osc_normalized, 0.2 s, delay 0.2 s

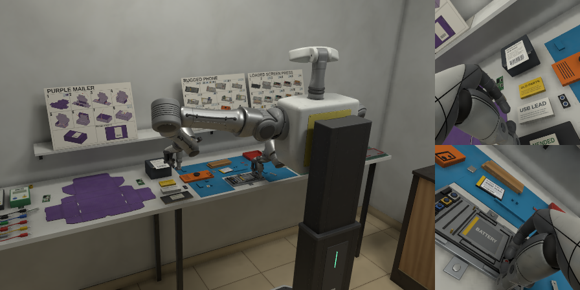R 452 -7 18, 0 0 -100, 100 0 0, 0, tips 18 41 123, 19 65 123, 7 48 69, -11 46 62. L 460 461 152, 0 -1 -100, -97 -24 0, 5, tips 17 -36 122, 19 -66 124, 7 -47 80, -11 -43 71. Base. Camera -1085 1025 896, 83 -43 -35, -45 -89 2

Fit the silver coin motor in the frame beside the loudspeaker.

[0.002, 0.005, 0.017, 0.000, 0.000, 0.000, 0.89, 0.000, 0.000, 0.000, 0.004, 0.013, -0.001, 0.000, 0.000, 0.000, 0.000, 0.000, 0.000, 0.000, 0.000, 0.000, 0.000, 0.000, 0.000, 0.91, 0.000, 0.000, 0.000, 0.000, 0.000, 0.000, 0.000, 0.000, 0.000, 0.000, 0.000, 0.000, 0.000, 0.000, 0.000]
